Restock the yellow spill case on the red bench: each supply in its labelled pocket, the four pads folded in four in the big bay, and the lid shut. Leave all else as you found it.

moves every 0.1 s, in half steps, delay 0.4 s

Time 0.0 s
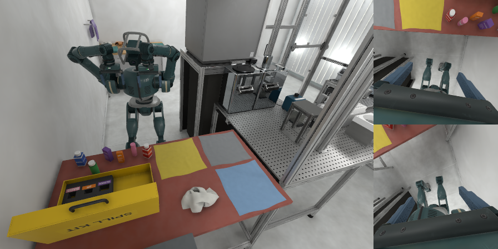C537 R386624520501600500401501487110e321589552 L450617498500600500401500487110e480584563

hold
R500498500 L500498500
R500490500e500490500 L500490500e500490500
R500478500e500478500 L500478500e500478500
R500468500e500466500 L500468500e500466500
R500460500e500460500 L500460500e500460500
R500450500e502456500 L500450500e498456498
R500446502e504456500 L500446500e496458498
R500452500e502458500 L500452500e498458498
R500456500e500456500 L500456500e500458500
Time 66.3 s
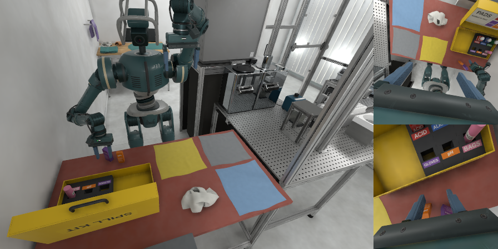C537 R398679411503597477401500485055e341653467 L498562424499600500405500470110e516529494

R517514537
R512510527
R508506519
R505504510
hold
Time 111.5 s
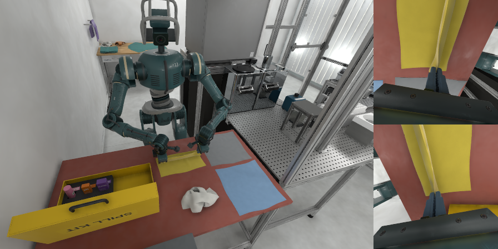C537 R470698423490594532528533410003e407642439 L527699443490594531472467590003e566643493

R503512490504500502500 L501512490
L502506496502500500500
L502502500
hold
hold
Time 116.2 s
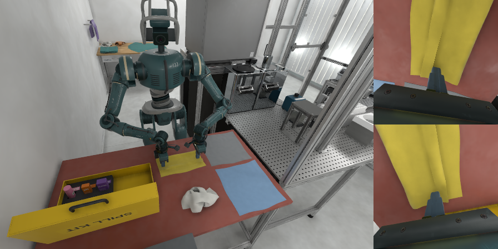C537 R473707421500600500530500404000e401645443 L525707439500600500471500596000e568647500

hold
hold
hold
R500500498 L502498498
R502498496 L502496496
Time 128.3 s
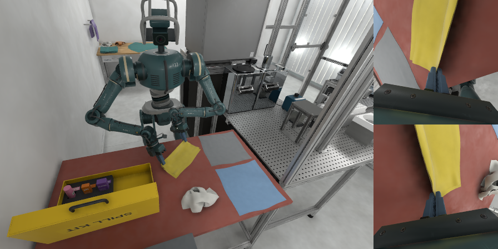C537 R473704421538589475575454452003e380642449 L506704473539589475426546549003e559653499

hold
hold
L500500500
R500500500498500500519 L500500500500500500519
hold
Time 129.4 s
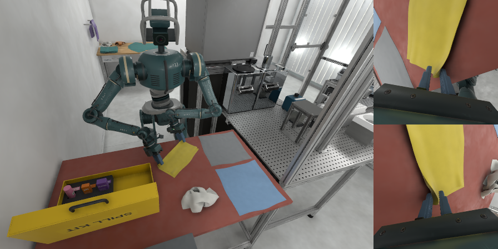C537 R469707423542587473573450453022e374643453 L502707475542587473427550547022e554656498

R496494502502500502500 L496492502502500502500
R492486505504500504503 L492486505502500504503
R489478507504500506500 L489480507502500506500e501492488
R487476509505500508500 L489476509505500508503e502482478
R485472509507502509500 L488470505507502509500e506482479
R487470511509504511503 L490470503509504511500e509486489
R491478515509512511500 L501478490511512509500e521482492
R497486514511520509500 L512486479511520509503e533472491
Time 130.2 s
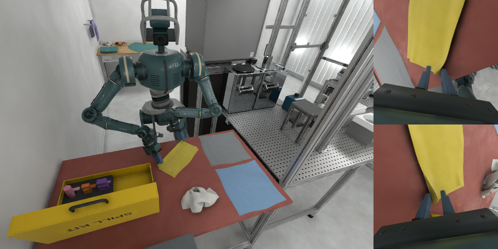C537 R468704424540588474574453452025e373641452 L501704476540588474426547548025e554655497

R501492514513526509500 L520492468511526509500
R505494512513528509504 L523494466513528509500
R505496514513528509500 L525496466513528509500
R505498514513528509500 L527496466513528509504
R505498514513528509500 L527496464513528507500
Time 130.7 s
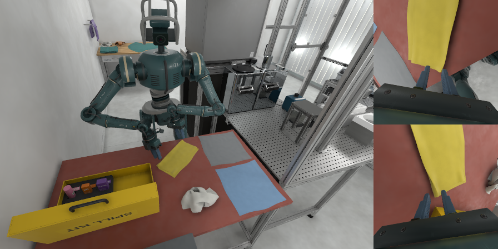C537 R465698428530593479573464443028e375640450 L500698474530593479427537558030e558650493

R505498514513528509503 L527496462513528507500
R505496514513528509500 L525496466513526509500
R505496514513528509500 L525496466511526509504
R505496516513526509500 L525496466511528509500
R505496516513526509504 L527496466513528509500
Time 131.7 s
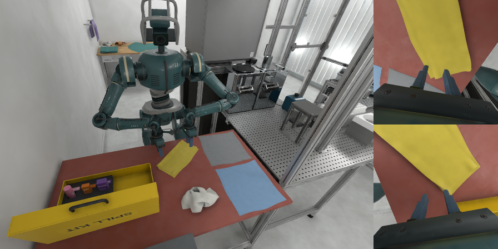C537 R468696435506600493538491408039e390646447 L513696456506600493462509592038e576632494

R521506516502532500500 L486506479500532502503
R523508516500532498500 L482508481500532500500
R521508514500530498500 L483508483500530500500
R521508514500530498500 L483508483500532502500
R523506514500532498503 L482508481500532502500e484492479
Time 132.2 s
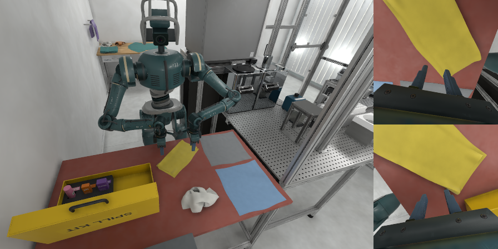C537 R470696439500600500512500401042e396650448 L517696449499600500488500599041e577629492

R523508516500532498500 L482506481500532502500
R523508514498532498500 L482506481500530500503
R521508514498530498500 L483508483500530500500
R519506514500528498500 L485506483498528502500
R517506513500526498500 L487506485498526502500
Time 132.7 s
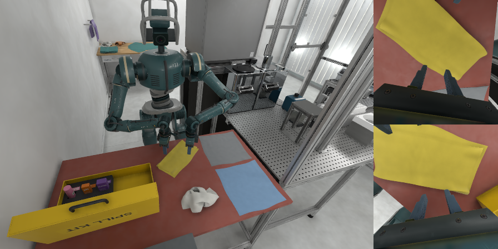C537 R476698443501600500483500401045e402655452 L512698444498600501517499598044e572628486

R515506511500522498503 L489506487500522500500
R513504509500518500500 L489504491500518500500
R511502507500514500500 L491502493500514500500
R508502505500510498500 L494502495500510500500
R506502504500508498500 L496502494500508500500
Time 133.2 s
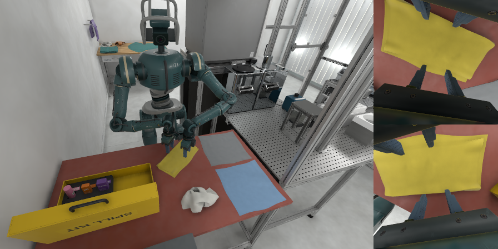C537 R482700447502600499457500410045e407659456 L508700439497600501543500590047e568628482

hold
hold
hold
R500508500 L500508500
R498518500500500502497 L500518498
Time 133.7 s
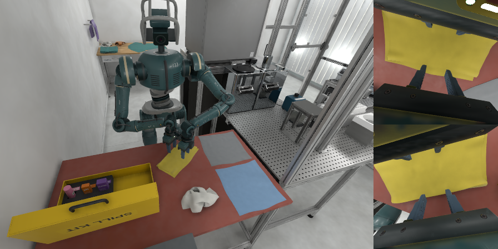C537 R484700449503600498446500416048e409660459 L506700437497600502554500584047e565628480

R498524498 L500524498
R498526498502500502500e498498498 L502526498498500498497
R498524500 L502524498
R498522498 L500522498
R500518500 L500518498
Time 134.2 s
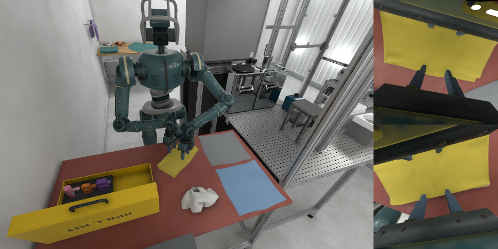C537 R484703449502600498446500416045e410661459 L506703437497600502554500584047e565628480

R500516500 L500514500
R500512500500500500497 L500512500
R500508500 L500508500
L500504500
L500502500
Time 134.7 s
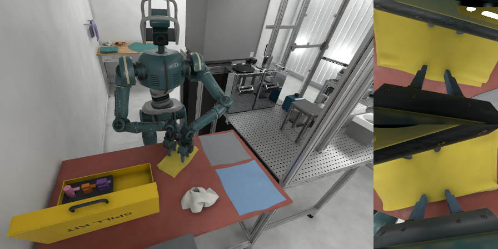C537 R484709448502600499446500416045e409661459 L506709436498600501554500584044e563631480

hold
hold
R500504500500500500503
hold
hold
R500504500500500502497
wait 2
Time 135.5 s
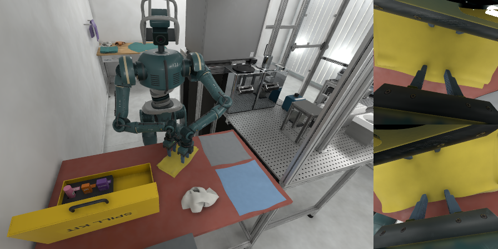C537 R484709448502600499446500416045e409661460 L506710436498600501554500584044e563632480

R498504500500500500490 L500504500500500500490
R498504500500500500490 L500504500500500500490
R498504500500500500490 L500504500500500500490
R498504500500500500490 L500504500500500500490
R500504500500500500490 L500504500500500500490
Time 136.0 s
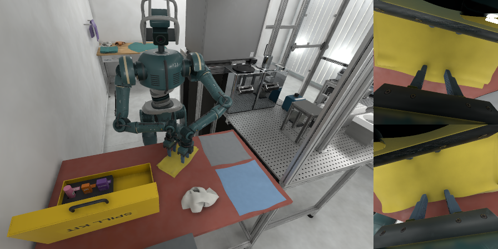C537 R484709448501600499446500416042e409661460 L506710437498600501554500584044e563632480

R500504500500500500490 L500504498500500500490
R498504500500500500493 L500504498500500500490
R498504500500500500493 L502504500500500500493
L502504500500500500494
hold
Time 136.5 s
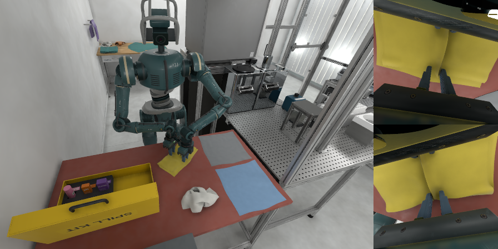C537 R484709448502600499446500416015e409661460 L506710437499600501554500584022e562632480

hold
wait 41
L500500498500500500508
L500496498500500500540
L500496500
L500496500
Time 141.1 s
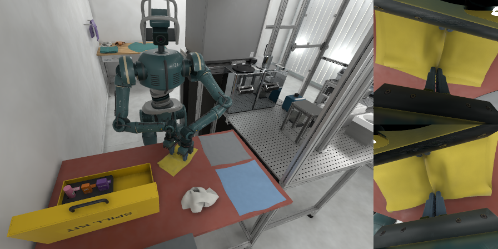C537 R484709448502600499446500416004e409661460 L506710437499600501554500584004e562632480

hold
hold
L504500496500500502500
L509498493502500506500
L513498493505500508500
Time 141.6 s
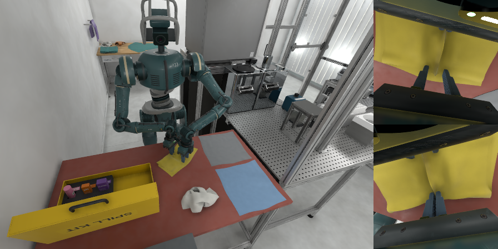C537 R484709448502600499446500416004e409661460 L506709437499600501554500584040e563632480

L513498493505500508500
L511498491505500508500
L509500493504500506500
L506504496
L502508498
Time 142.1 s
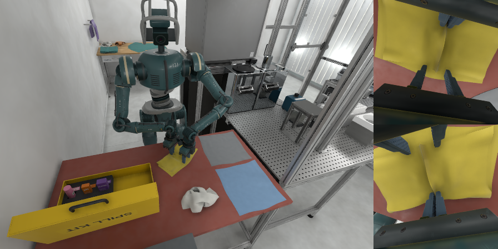C537 R484709448502600499446500416004e409661460 L508709435495600503554500584044e564631481

L500510500
L500508500
L500506500
hold
hold
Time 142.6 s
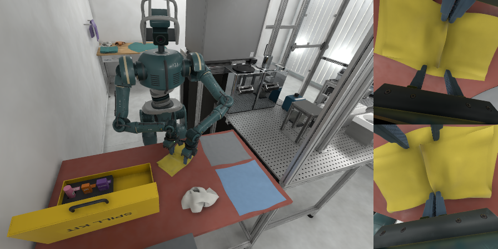C537 R484709448502600499446500416004e409661460 L510709434491599506554500584044e564631481

L500504500500500500490
L500504500500500500490
L500504500500500502490
L500504500500500502490
L500504500500500500490
L500504500500500500490
L500504500500500500490
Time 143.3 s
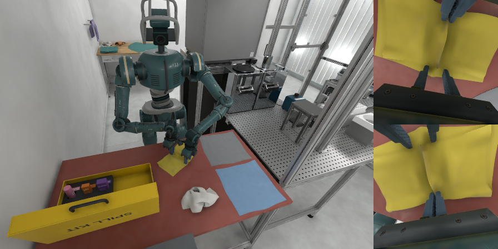C537 R484709448502600499446500416004e409661460 L510710434492599506554500584035e564632481

L502504500500500500492
L502504500500500500493
L500504500500500500495
L500504500500500500495
L500504500500500500495
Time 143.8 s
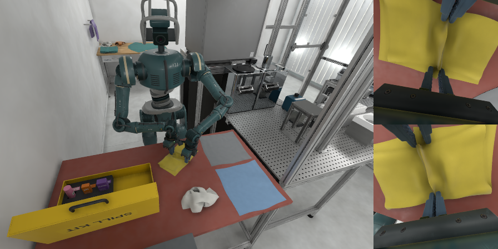C537 R484709448502600499446500416004e409661460 L509710434491599506554500584012e564632481

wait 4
L502502500
R498500500 L502500500
hold
R500498500502500502495 L500498500
R500496500 L500494500
R500492500500500500500 L500492500
R500484500 L500484500
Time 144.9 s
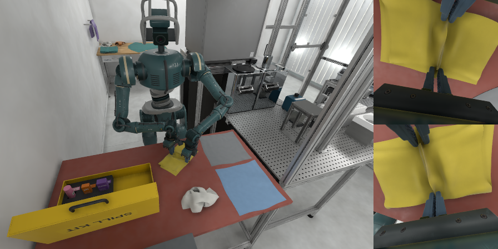C537 R484709448502600499446500416004e409661460 L510710434491599506555500584010e564632482

R500474500 L500474500
R500464500 L500464500500498500500
R500456498498498500500 L500456502498496500500
R500446498498496502500 L502446502496496500500e520472500
R498442498496494502500e508478469 L502442504496494500500e522470500
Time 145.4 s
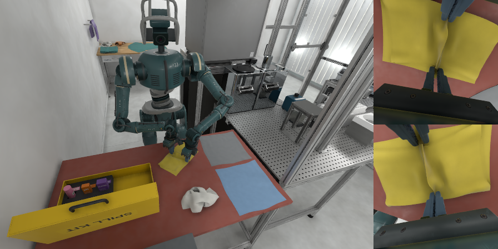C537 R484707449501600499446500416002e409661459 L510708434491599506555500584009e565631482

R498442496496492502500e504464452 L502440504496492502500e520472502
R496442496496492502500e503452444 L500440504496492502500
R495444492496492502500e504452450 L500444502496492500500
R493450489496490502500e500452454 L498448498496490500500
R488460479494484502500e490450457 L492458495494486500500
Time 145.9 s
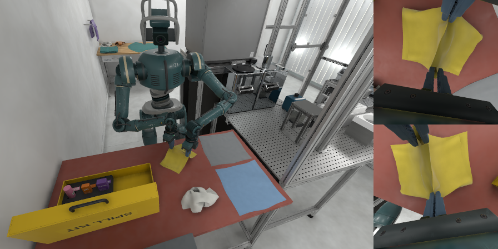C537 R484695448501600497448498415002e411658455 L510695435491600503552502585010e569625482

R484468471492478503500e483448459 L487468491492480501500
R481474467492476501500e475446462 L483474489492476501500
R481476463492476501500e471446466 L481476487490474501500
R481476461492476501500e472456476 L481476487490474501500
R481476461490474501500 L483476487490476501500
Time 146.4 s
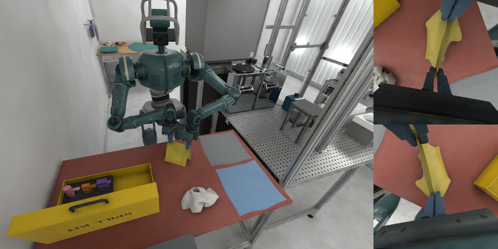C537 R482681445499600493457493410002e410645442 L509681434490599497544507590010e573619482

R479478464490476501500 L483478487490476501500
R479476462490476501500 L481478487490476501500
R481476463490476501500 L481476487490476501500
R481476463490474501500 L483476487490476501500
R481478461490474501500 L483476487490474501500
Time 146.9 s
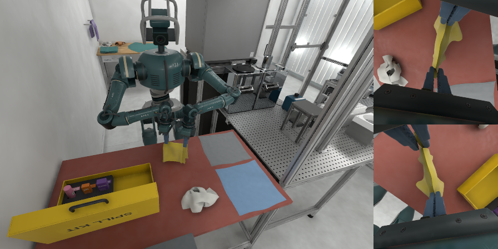C537 R477675436501599485478486404002e403633434 L505675431491599487522515596010e571618480

R481478461490476499500 L483478487490474501500
R481478463490476499500 L483478487492476501500
R481476465490476501500 L485476487492476501500
R483478467492478501500 L485478489492478501500
R486482471492480501500 L487482491492480501500
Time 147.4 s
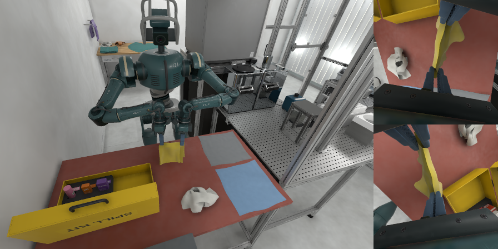C537 R472668426505597477501477403002e395627433 L500668428495597476500524597010e568617477

R488486475494484500500 L489486493492484501500
R490488481494488500500 L492488495494488500500
R493490485496492500500 L494490496496490500500
R495492488496494500500 L496492496
R498496494498496500500 L498496498500496500500
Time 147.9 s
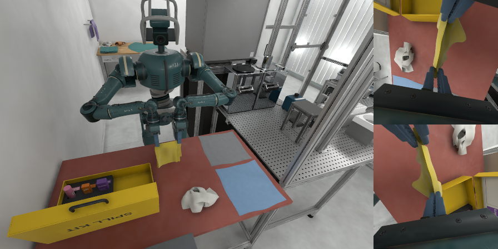C537 R467663417511595471520469407002e387621433 L496663425500595468480531593010e563616474

L500500498
hold
hold
hold
hold
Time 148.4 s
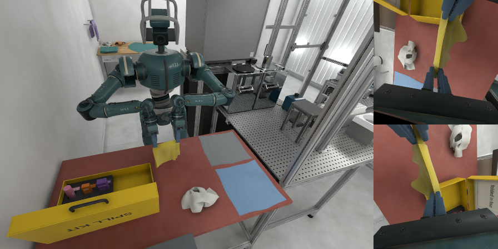C537 R466660413513594468527466410002e384619434 L494660424503594465472534590010e561616472

hold
hold
hold
hold
hold
